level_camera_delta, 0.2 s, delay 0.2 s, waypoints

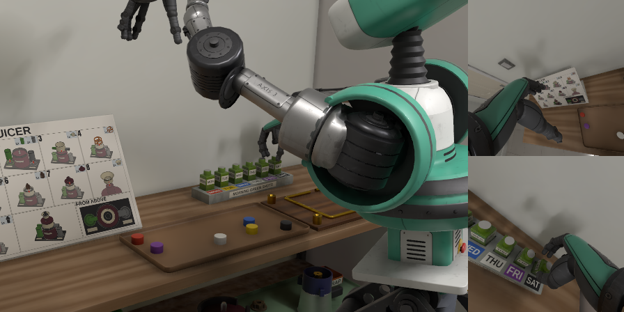R 141 548 1950, 1 100 2, -66 -1 76, 39, tips 15 21 124, 23 74 125, 6 75 125, -10 41 58, -22 42 52. L -164 145 1416, 0 100 0, 88 0 -48, 96, tips 15 12 123, 21 -106 124, 4 -106 125, -13 -107 122, -28 -104 102. Base. Camera 637, 1 27 96, 100 -4 0

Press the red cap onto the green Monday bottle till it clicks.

R444470415500500500503t501498500i500502500m500500500r500500506l501498506 L501499499500500500500 B500500500
